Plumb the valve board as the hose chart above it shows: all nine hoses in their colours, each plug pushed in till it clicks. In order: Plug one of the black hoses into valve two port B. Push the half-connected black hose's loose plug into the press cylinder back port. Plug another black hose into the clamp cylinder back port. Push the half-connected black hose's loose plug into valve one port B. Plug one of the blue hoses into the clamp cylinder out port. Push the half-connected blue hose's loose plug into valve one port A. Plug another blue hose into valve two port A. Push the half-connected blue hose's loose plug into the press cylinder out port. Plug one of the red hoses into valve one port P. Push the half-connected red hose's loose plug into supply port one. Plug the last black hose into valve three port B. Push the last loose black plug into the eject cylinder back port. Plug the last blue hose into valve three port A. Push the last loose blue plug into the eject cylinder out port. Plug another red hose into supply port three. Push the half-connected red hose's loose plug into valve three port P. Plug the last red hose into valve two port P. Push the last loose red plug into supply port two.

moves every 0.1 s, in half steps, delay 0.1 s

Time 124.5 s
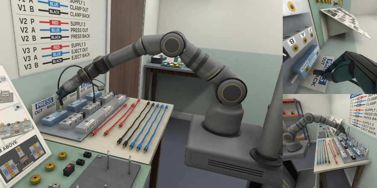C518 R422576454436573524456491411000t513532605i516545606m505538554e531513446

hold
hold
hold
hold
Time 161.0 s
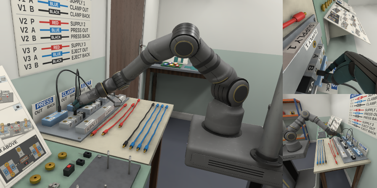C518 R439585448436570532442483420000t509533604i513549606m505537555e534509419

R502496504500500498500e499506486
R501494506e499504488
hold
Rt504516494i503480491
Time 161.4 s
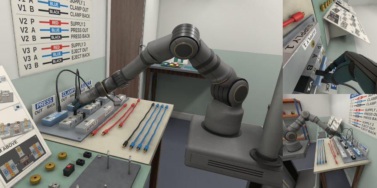C518 R439584448437571532442484420000t510533604i515547607m505538554e534509417

R504498504t503506498i501491496m500499503
R520486504500498496500t502495500i499503498m500499506
R546464506503492490500t503490501i500508499m500500505
R574448507508482481500t502490500i499508499m500500502
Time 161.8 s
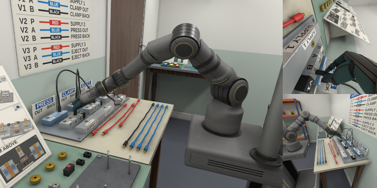C518 R440583448438571532442485420000t512531604i514550606m506537558e535509417

R594444507513470467500t501493501m500500502
R602452510518460456500t500498500i499502500
R605464514521456448500e541466508
R603474520523454444500m500500502
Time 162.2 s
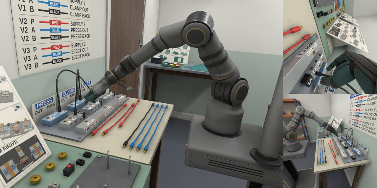C518 R455575448445579527455500411011t513523605i513556605m506537561e543500419

R600482524524454442500i500499500
R600486530524454442500
R599488534524452442500
R599490538522452442500e484512496
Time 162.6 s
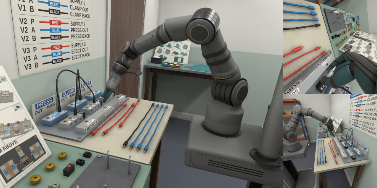C518 R471573452464589526482521404010t513524604i513555605m506537562e547497419

R596492543522452442500
R596496547522452442500
R593498553523452444500
R593498557523452444500
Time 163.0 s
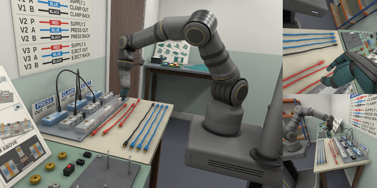C518 R487572458484594531517533407010t513524604i513555605m506537562e545499419

R590500563523452444500
R586500567524452442500e480516502
R584504570524452442500e487508515
R579508572523452444500e492500525
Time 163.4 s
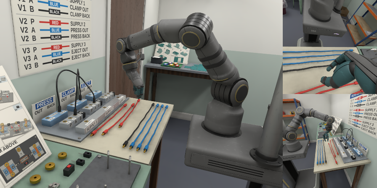C518 R502572468503591541550534420010t513524604i513555605m506537562e542501419

R573510575523452444500e495498532
R569514579523452444500e493500533
R563520580523452444500e489504535
R556528584523452446500e481512532
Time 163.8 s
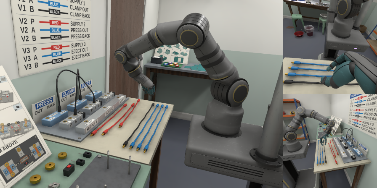C518 R515574480517582554577523441010t513524604i513555605m506537562e541501423

R552540585523450446500e470526521
R544560581521456452500e460538520
R535584572516464461500e448554519
R525594555511476473500
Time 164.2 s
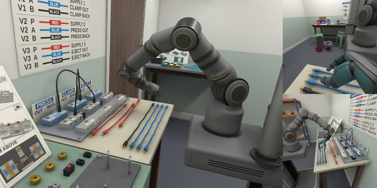C518 R523580494524569569593504464010t513524604i513555605m506537562e537504427

R516586538
R510564521
R505536511
hold
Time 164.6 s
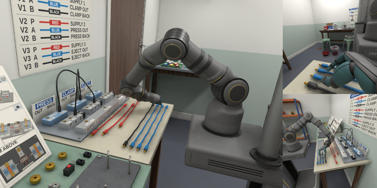C518 R526593500524564573596496471010t513524604i513555605m506537562e529513430

hold
hold
hold
R501510506
R503518512
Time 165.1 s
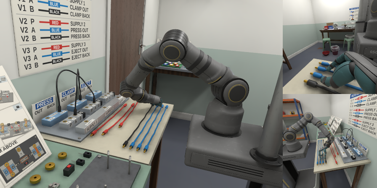C518 R526594500524564573596496472010t513524604i513555605m506537562e529514430

R506524517
R506522521t500503500i500498500
R506518519t500505500i500496500
R505512515
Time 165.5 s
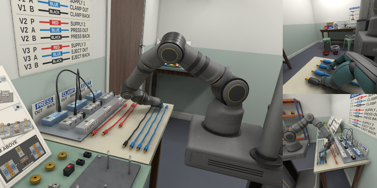C518 R527598503524564573596496471008t513525604i513554605m506537562e527516432

R503510508t499504500i500496500
Rt498504500i500496500
Rt498504500i501496500
R500510504t498505500i501495500
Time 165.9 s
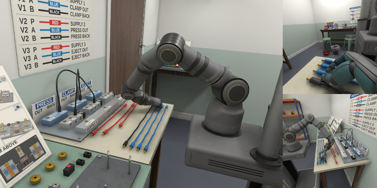C518 R527598504524564573596496471002t515529605i513550605m506537562e527517433

Rt498500500
R500506504t498507497i501493497m500500499
R499500506m500500498
R500488504t498510497i501492497m500500497
